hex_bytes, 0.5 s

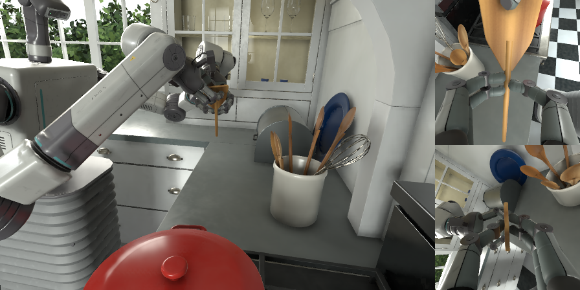R -3 95 692, 58 45 67, 24 70 -68, 2, tips 0 -10 146, 12 9 147, -12 9 147. L 1 169 765, 13 71 -69, -99 12 -7, 4, tips 0 10 129, 12 -11 130, -12 -11 130. Camera 447, 1 34 94, 100 -3 0

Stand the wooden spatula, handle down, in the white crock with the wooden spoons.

800800800800800800FFF8008857B080078E7C280078D7C2800800800800800800F1F8008B6883800767847800772839
